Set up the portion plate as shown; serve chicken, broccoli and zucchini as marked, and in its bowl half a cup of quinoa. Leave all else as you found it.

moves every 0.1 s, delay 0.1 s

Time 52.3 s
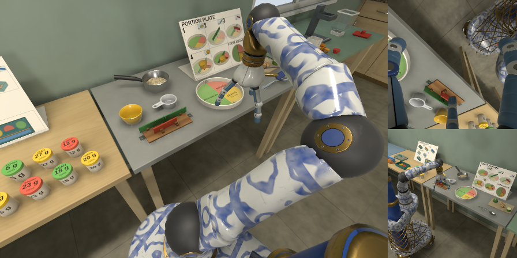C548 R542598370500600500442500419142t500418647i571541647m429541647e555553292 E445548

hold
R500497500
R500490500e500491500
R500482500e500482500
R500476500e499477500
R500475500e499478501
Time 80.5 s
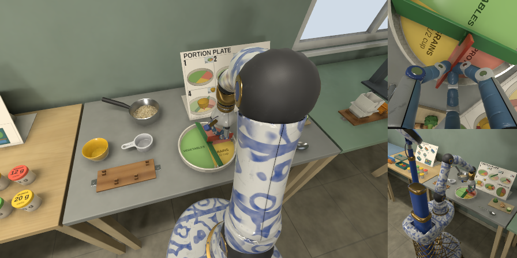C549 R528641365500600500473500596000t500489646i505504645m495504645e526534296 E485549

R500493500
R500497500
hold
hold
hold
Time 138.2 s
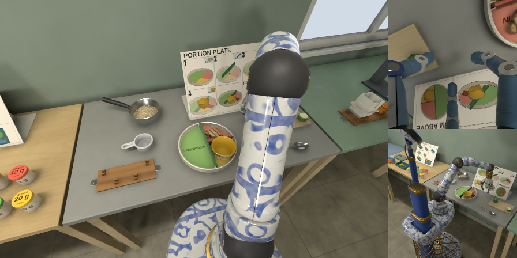C549 R564629390500600499418500557064t500461646i535520647m465520646e536545317 E485549

R543500514500517500500
R536503512500515500500
R528506510501512499500
R517509506501509499500
R508512503501506499500
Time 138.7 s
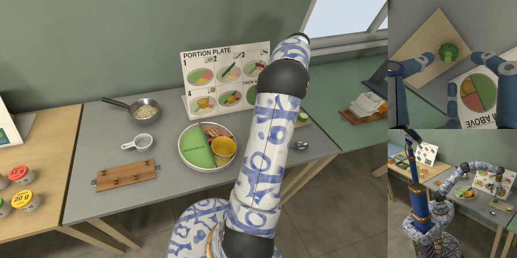C549 R585630398499600499437500578064t500461646i535520647m465520646e546555327 E485549

R503509501
R500503500500501500500
hold
hold
R500503500t500502501i497498500m502499501
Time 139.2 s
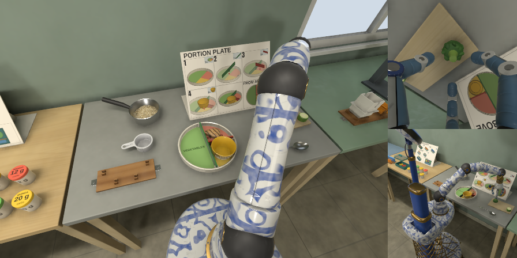C549 R587634398500600499442500581064t500461646i535520647m465520646e547556329 E485549

R499506499t500508501i492495500m507496501
R499508499t500511500i489494500m510494500
R499508500501500500500t500508500i493496500m508496500
R500510500t500505499i494497498m506497498
R500512499t500502500i498499500m502499500
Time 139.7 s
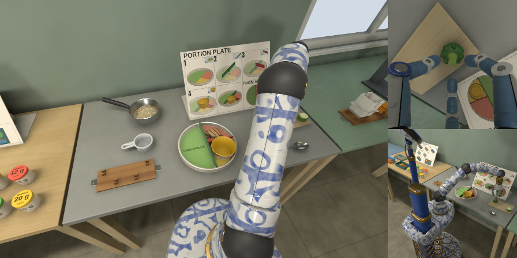C549 R586637398500600500442500581043t500471647i525515647m474515647e547557329 E485549

R500514499i498499499m502499499
R500515500t500504499i495497499m506497499
R500510500t500501500i500499500m500499500
Rt500504499i496498499m503498499
Rt500499501i502501501m498501501
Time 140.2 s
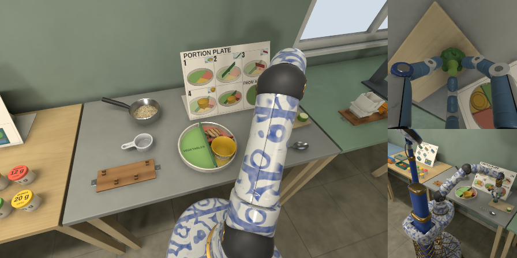C549 R586644398500600500442500581033t500475646i521512646m478512646e547558330 E485549

Rt500502499i497498499m503498499
Rt500501501i500500501m500500501
Rt500504501i497498501m503498501
Rt500503501
Rt500505500i496498500m504498500
Rt500506500i495497500m505497500
Rt500506500m505497500
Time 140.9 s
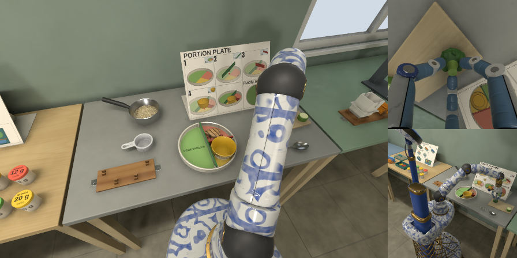C549 R586643398500600500442500581023t500481647i517510647m482510647e547558330 E485549

Rt500506500i496498500m505498500
Rt500506500i495497500m505497500
Rt500506500i495497500m505497500
Rt500502500i495497500m501499500
Rt500503498i497498498m504497498
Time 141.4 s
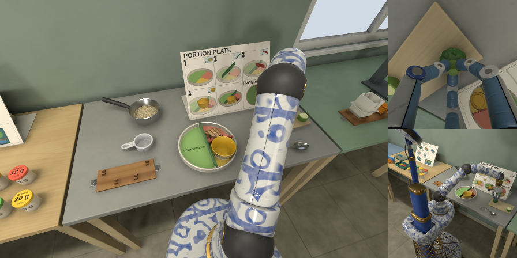C549 R586643398500600500442500581012t500488648i512507648m487508648e547558330 E485549

Rt500507496i493496495m508495495
Rt500509495i490495493m511494493
Rt500507496i492496495m509495495
R500498500
R499489500i492495496
R497480499
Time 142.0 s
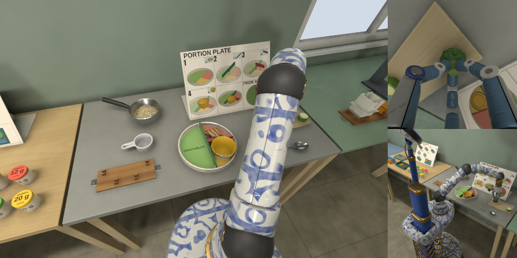C549 R586643398500600500442500581010t500489646i512507646m488507646e547557330 E485549

R490474496t500507497
R482474494500501500500
R471482490i491495495m509494495
R462491486500502500500
R453496483t500508496i490495495m510494495
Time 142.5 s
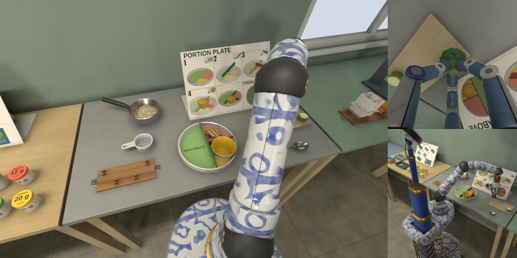C549 R579632395500600500443500582010t500488647i512507646m488507646e542551324 E485549

R448498481500502500500t500509496i489494494m511493494
R447500481
R447500481499501501500
R447500481499501501500
R447500481499502501500
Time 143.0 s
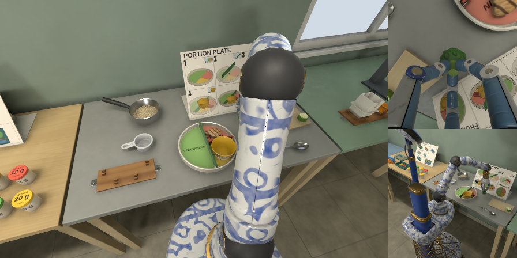C549 R552631386501600501445500583010t500489647i512507646m488507646e531541311 E485549

R447500481500502501500
R447500481500502501500
R447500481
R447500482499501501500
R449500482499502501500
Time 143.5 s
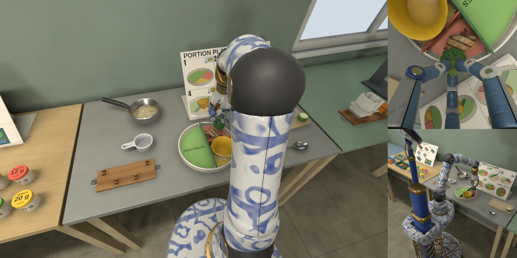C549 R524631376501600501448499585010t500489647i512507646m488507646e524536300 E485549

R453501483
R460502486
R469504489500501501500
R480509493
R490512496
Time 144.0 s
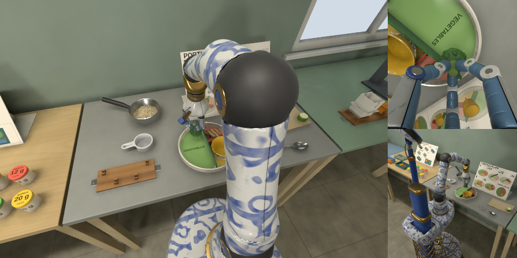C549 R501633367501600501450500587010t500489647i512507646m488507646e519534295 E485549

R497509499
R499504500499500500500
R500500500
hold
hold
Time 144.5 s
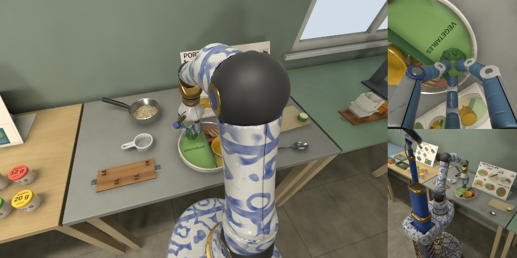C549 R499636366500600500450500587010t500489647i512507646m488507646e518535297 E485549

hold
R501506499
R502512498
R501515499
R500515500e493503505
